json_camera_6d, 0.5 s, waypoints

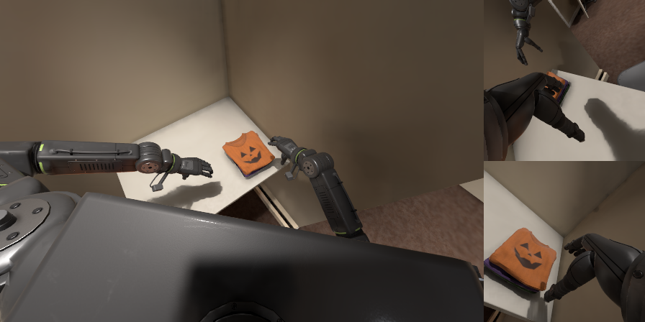R 141 -34 662, -16 19 97, -48 -87 9, 81, tips 13 -10 103, 18 88 105, 3 90 105, -11 90 102, -23 88 86. L -170 60 620, -4 38 92, -99 11 -9, 81, tips 12 11 103, 18 -89 104, 3 -90 105, -10 -90 102, -24 -88 86. Base. Camera 770, 0 -45 -89
{"right": {"position": [0.141, -0.034, 0.662], "rotation": [-0.861, 0.454, -0.228, -0.482, -0.871, 0.089], "gripper": 0.081, "thumb": [0.013, -0.010, 0.103], "index": [0.018, 0.088, 0.105], "middle": [0.003, 0.090, 0.105], "ring": [-0.011, 0.090, 0.102], "little": [-0.023, 0.088, 0.086]}, "left": {"position": [-0.170, 0.060, 0.620], "rotation": [0.132, 0.917, -0.377, -0.990, 0.108, -0.085], "gripper": 0.081, "thumb": [0.012, 0.011, 0.103], "index": [0.018, -0.089, 0.104], "middle": [0.003, -0.090, 0.105], "ring": [-0.010, -0.090, 0.102], "little": [-0.024, -0.088, 0.086]}, "base": [0.000, 0.000, 0.000]}

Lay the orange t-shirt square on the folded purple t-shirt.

{"right": {"position": [0.139, -0.037, 0.647], "rotation": [-0.864, 0.451, -0.226, -0.486, -0.863, 0.138], "gripper": 0.081, "thumb": [0.013, -0.011, 0.104], "index": [0.018, 0.090, 0.105], "middle": [0.003, 0.090, 0.105], "ring": [-0.011, 0.090, 0.103], "little": [-0.023, 0.088, 0.086]}, "left": {"position": [-0.227, 0.062, 0.616], "rotation": [0.389, 0.828, -0.404, -0.919, 0.379, -0.109], "gripper": 0.081, "thumb": [0.012, 0.010, 0.104], "index": [0.018, -0.089, 0.104], "middle": [0.003, -0.089, 0.105], "ring": [-0.010, -0.090, 0.102], "little": [-0.024, -0.088, 0.086]}, "base": [0.000, 0.000, 0.000]}
